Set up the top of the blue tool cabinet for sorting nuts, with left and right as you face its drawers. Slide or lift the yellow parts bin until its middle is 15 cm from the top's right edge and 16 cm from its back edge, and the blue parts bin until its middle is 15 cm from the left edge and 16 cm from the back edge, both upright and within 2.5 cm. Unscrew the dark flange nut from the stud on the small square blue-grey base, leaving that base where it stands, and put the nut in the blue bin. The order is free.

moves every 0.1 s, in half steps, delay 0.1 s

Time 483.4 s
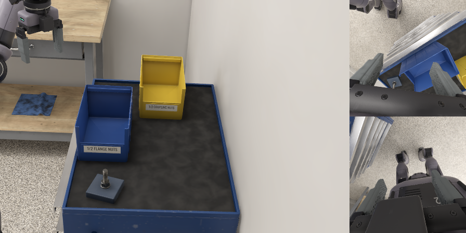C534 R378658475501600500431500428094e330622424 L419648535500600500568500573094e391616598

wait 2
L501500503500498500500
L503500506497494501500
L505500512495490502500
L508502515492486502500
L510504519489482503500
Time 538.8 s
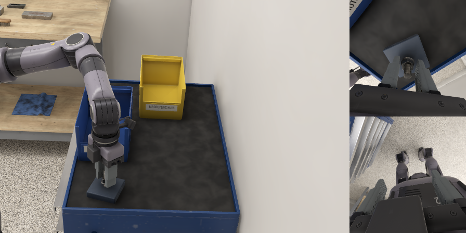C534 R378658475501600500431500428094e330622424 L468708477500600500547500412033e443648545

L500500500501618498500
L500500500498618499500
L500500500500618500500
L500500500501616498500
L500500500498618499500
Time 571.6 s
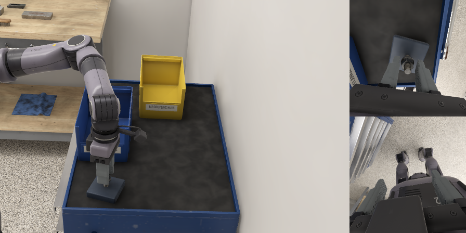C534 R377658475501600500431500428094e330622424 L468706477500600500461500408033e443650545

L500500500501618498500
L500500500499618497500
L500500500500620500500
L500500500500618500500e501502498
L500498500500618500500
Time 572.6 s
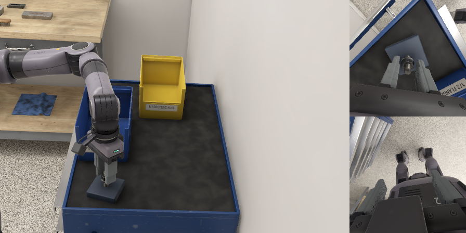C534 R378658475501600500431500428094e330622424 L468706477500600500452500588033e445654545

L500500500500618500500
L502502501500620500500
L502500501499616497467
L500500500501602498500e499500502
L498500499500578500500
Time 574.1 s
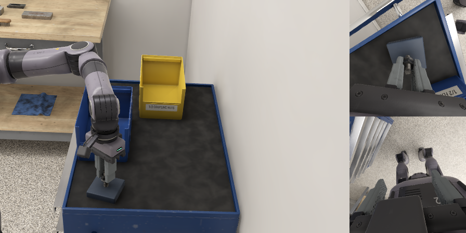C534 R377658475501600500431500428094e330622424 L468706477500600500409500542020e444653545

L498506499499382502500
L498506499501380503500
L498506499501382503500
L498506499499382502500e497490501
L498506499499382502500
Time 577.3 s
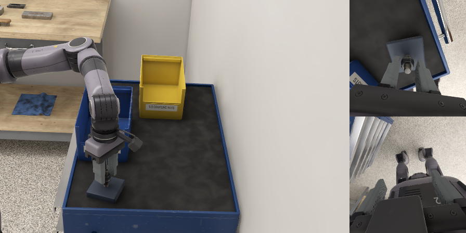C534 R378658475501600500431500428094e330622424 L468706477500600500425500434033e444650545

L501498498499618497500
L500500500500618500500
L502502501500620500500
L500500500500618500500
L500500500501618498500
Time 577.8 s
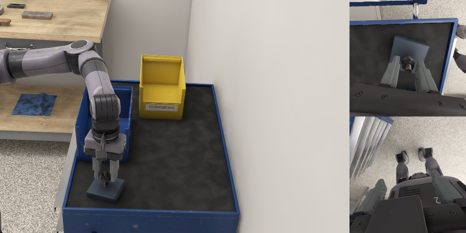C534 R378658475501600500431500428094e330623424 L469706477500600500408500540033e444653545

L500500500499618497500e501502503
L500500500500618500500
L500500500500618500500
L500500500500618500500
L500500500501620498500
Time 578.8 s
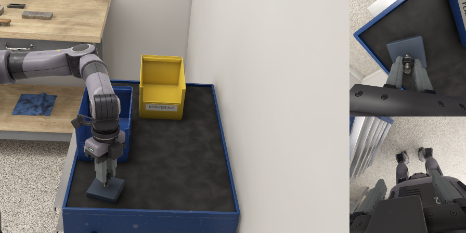C534 R378658475501600500431500428094e330622424 L469706477500600500558500581022e445655545

L500504500500388500500
L500506500499382502500e499492502
L500506500499382502500
L500506500501382503500
L500506500499382502500
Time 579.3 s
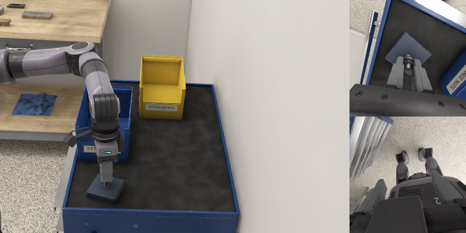C534 R377658475501600500431500428094e330622424 L469705477500600500455500589020e445654545

L500506500499382502500
L500508500499382502500e498492499
L501508498499382502500e497488496
L501508498501382503500
L501508498499380502500
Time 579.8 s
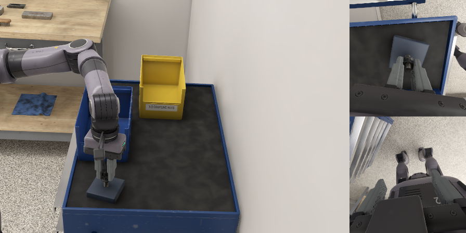C534 R377658475501600500431500428094e330622424 L468705477500600500400500499020e444652545

L501508498499382502500
L501508498499380502500
L501508498501382503500
L501508498501382503500e497490496
L501508498499380502500e496488498
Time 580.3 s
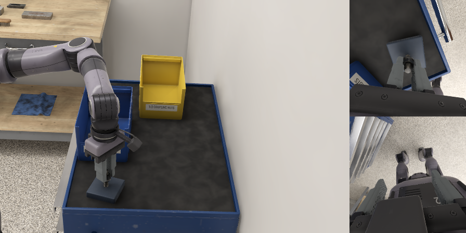C534 R377658475501600500431500428094e330622424 L468705477500600500457500410020e443650545

L501508498499380502500e498494499
L501508498501382503500e497494496
L503508499499382502500e496488498
L502506501499382502500e498492499
L502504501501384503513
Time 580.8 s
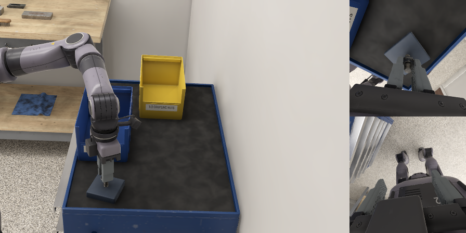C534 R377658475501600500431500428094e330622424 L468705477500600500563500422020e443647544

L500504500501396503500
L500504500500416500500
L500504500500452500500
hold
hold
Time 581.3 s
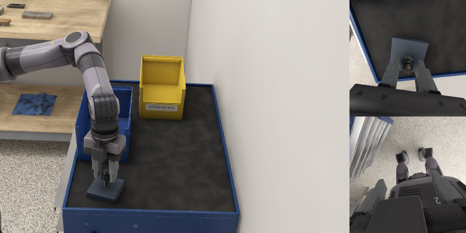C534 R378658475501600500431500428094e330622424 L469706477500600500596500473033e442646544

L500500500500500500500
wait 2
L500500500500550500500
L500498500500600500500
L502500501500616500500e502506501
L502500501500616500500
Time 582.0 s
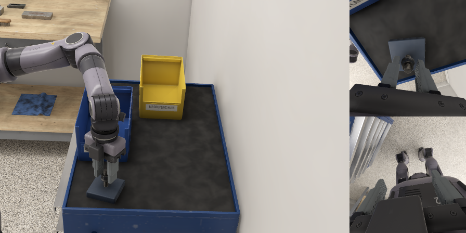C534 R378658475501600500431500428094e330622424 L469705477500600500573500432033e443647544

L500498500500618500500
L500500500500618500500
L500500500498620499500
L500498500499620497500
L500500500501618498500e500502500
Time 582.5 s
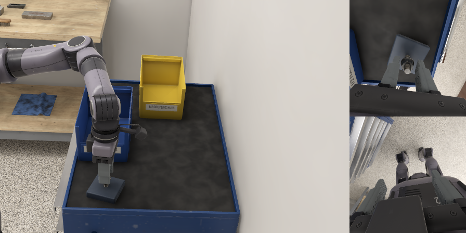C534 R378658475501600500431500428094e330622424 L469705477500600500471500404033e444650545

L500500500500618500500
L500498500500618500500
L502500501498618499500
L500500500498618499500
L500500500501618498500
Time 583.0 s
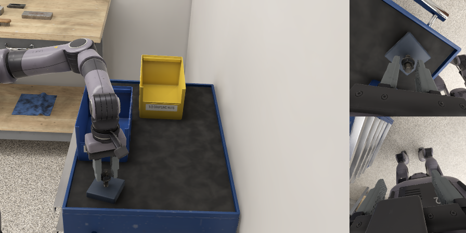C534 R378658475501600500431500428094e330622424 L469705477500600500401500485033e444652545

L500500500501618498500e500502500
L500502500500618500500
L500500500500618500500
L502500501499618497500
L500500500498618499500
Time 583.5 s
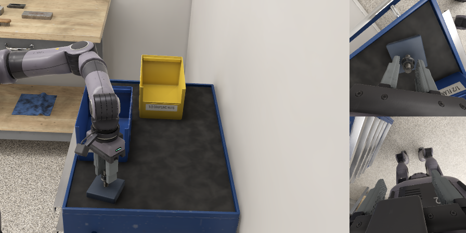C534 R378658475501600500431500428094e330623424 L469705477500600500443500582033e445654545

L500500500500618500500e500500500
L500500500501618498500
L500498500501616498467
L500502500500604500500
L500500500500576500500
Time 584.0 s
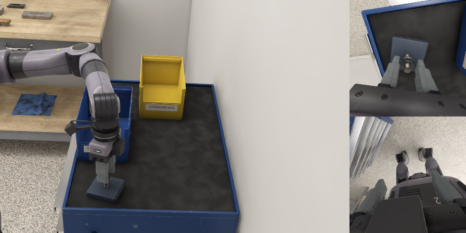C534 R377658475501600500431500428094e330622424 L469705477500600500547500588033e445655545

L500500500500498500500
L500500500500422500500
L500504500500388500500e497488501
L500506500499382502500
L500506500499382502500
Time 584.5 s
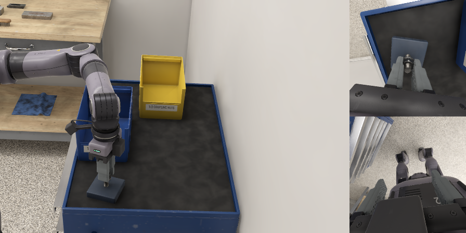C534 R377658475501600500431500428094e330623424 L469705477501600500509500600020e445654545

L500506500499382502500
L498506499499380502500
L499506497499380502500
L499508497499382502500
L499508497499382502500e497490501
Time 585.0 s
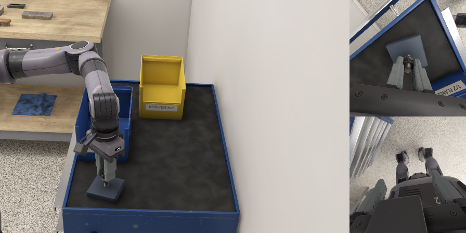C534 R377658475501600500431500428094e330622424 L469705477501600500414501552020e444653545

L501508498499380502500
L501508498499382502500
L501508498499382502500
L501508498499380502500
L501508498499382502500e497490496
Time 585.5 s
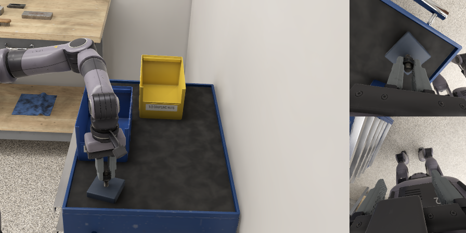C534 R377658475501600500431500428094e330622424 L468705478501600501416501445020e444651545

L501508498499382502500
L501508498499382502500
L501508498499382502500
L501508498499382502500
L501508498499380502500
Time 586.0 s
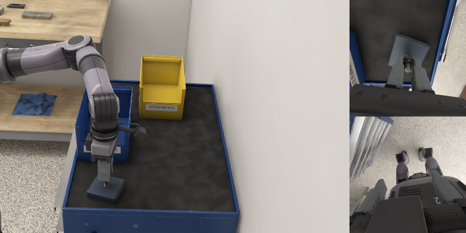C534 R377658475501600500431500428094e330622424 L468705477501600500513500401020e443648545

L501506498499382502500e496488498
L501504498499384502513
L500504500499398502500
L500504500499416502500
L500502500499450502500
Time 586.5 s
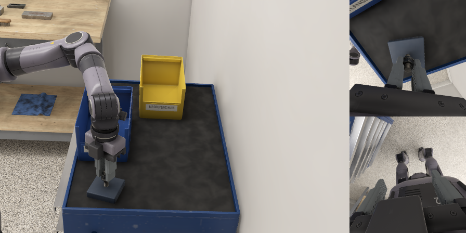C534 R377658475501600500431500428094e330622424 L468705477500600500592500460033e442646544

hold
hold
hold
hold
hold
L500500500500548500500
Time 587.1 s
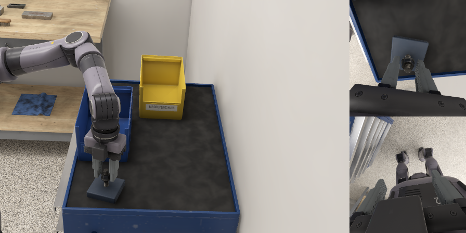C534 R377658475501600500431500428094e330622424 L469705477500600500596500473033e442646544

L500500500500598500500
L502502501500616500500e502506501
L502500501499618497500
L500498500499618497500
L500500500500618500500
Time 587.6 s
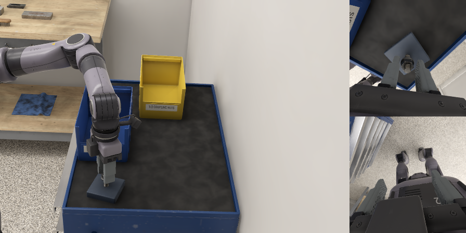C534 R377658475501600500431500428094e330622424 L469705477500600500527500404033e443648545

L500500500500618500500
L500500500498620499500
L500500500499618497500e502506501
L500500500501618498500
L498500499501618498500
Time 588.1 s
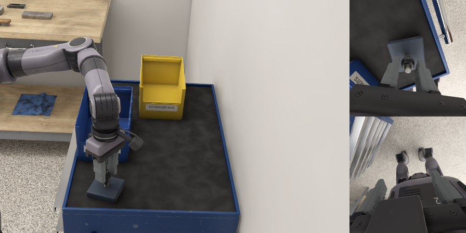C534 R378658475501600500431500428094e330622424 L469705477500600500425500434033e444651545

L500500500500618500500
L500500500500618500500e501502498
L500500500498618499500
L500498500498618499500
L502500501501618498500
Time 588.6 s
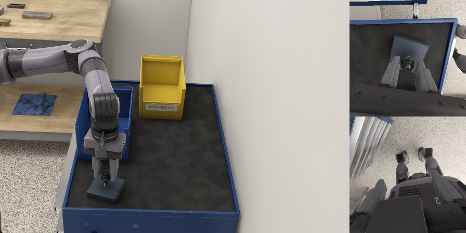C534 R377658475501600500431500428094e330622424 L468705477500600500408500539033e444653545

L502502501501618498500
L498500499500620500500
L500500500500618500500e500500500
L500500500501618498500
L501500498499618497500
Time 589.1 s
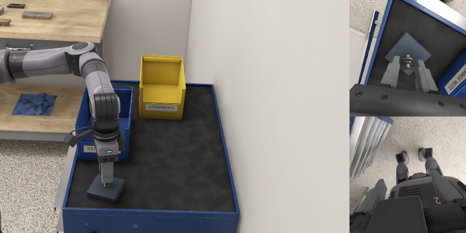C534 R378658475501600500431500428094e330622424 L469705477500600500494500600033e445654545

L500500500500616500467
L500500500500604500500
L500500500500576500500
L500500500500498500500
L500500500500422500500e498490499
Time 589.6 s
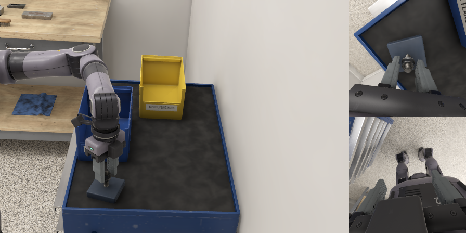C534 R377658475501600500431500428094e330622424 L469705477500600500558500581023e445656545

L500502500500388500500
L500506500500384500500
L500506500499382502500
L500506500501382503500
L500506500501380503500e498492499
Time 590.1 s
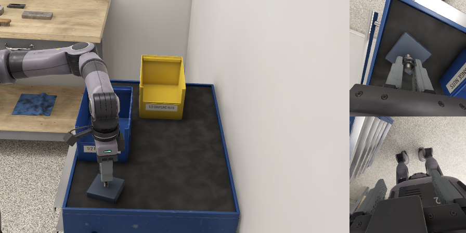C534 R377658475501600500431500428094e330622424 L469705477500600500455500590023e445654545

L501506498499380502500
L501506498499380502500
L501508498499380502500
L501508498500382500500
L501508498502382501500e496490498
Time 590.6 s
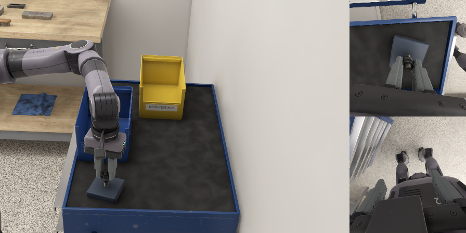C534 R377658475501600500431500428094e330622424 L469705477500600500400500498023e444653545

L501508498501382503500e496490498
L501508498499382502500e498492499
L501508498500380500500
L501508498500380500500
L501508498499382502500
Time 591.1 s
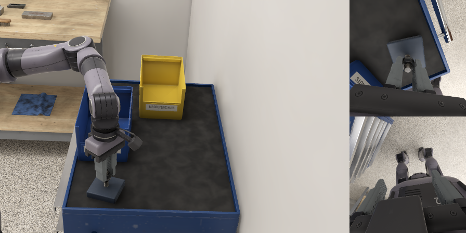C534 R377658475501600500431500428094e330622424 L469705477500600500458500409023e443650545

L501508498499382502500
L501508498501382503500
L501508498501382503500e496488495
L500506500499382502500
L500504500500384500510
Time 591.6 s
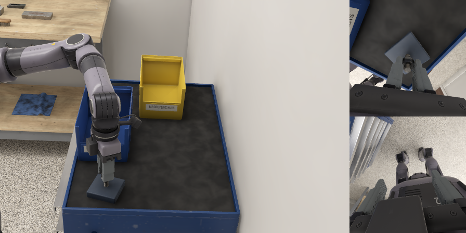C534 R377658475501600500431500428094e330622424 L469705477500600500563500422023e443647545

L500502500502396501500
L500504500501416503500
L500504500499450502500
L500500500
L500498500500498500500
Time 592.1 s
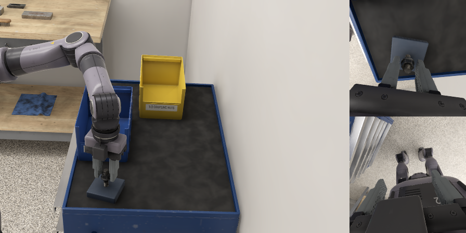C534 R378658475501600500431500428094e330622424 L469705477500600500597500474033e442646545

hold
hold
hold
L498500499500550500500
L498500499501600498500
L502500501499616497500
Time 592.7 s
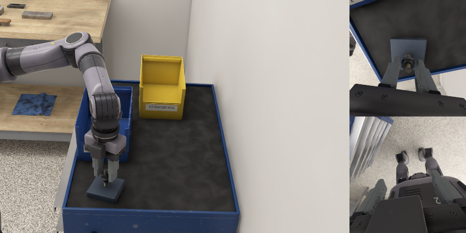C534 R377658475501600500431500428094e330622424 L468705477500600500581500441033e443647544

L502500501498618499500e501502503
L500500500499618497500
L499498497499618497500
L500500500501618498500
L500500500501618498500
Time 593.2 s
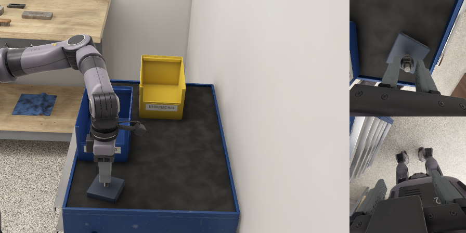C534 R378658475501600500431500428094e330622424 L469705477500600500483500402033e443649545

L500500500500620500500
L500500500500618500500
L500500500499618497500
L500500500499618497500e502504501
L500500500500618500500
